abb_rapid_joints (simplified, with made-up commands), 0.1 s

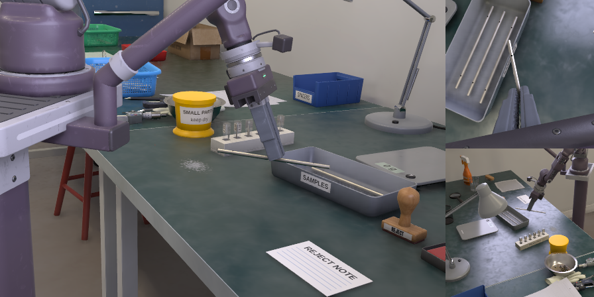R joints -6 61 -33 112 39 10 -139, 428 -236 74, -1 -39 -92, -100 2 0, 6. Camera -510 -431 373, 91 28 -30, 31 -95 4
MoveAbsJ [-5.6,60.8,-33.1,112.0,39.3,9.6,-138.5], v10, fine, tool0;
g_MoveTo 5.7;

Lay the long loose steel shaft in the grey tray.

MoveAbsJ [-5.1,67.2,-41.2,99.1,37.5,23.9,-127.2], v600, fine, tool0;
g_MoveTo 0.0;
